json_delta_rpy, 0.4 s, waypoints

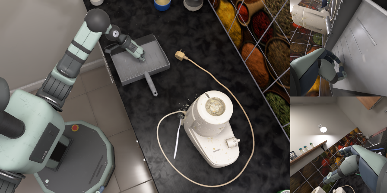R 462 -77 386, 44 88 16, 87 -46 17, 81, tips 13 -10 103, 18 89 104, 3 90 105, -11 90 102. L 256 568 11, 17 34 -93, -95 32 -6, 6, tips 15 -25 90, 16 -50 92, 5 -37 58, -8 -35 51. Camera 563 -19 1251, -15 30 -94, 92 40 -2

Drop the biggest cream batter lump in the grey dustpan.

{"right": {"position": {"x": -0.2, "y": 0.1, "z": 0.1}, "rotation": {"roll": 0.0, "pitch": -0.1, "yaw": 0.0}}, "left": {"position": {"x": -0.8, "y": -1.9, "z": 1.5}, "grip": 0.05, "thumb": {"thumb_x": 0.2, "thumb_y": -1.3, "thumb_z": -1.1}, "index": {"index_x": 0.0, "index_y": 1.5, "index_z": -0.5}, "middle": {"middle_x": 0.0, "middle_y": -0.1, "middle_z": 0.0}, "ring": {"ring_x": 0.0, "ring_y": 0.0, "ring_z": -0.1}}}
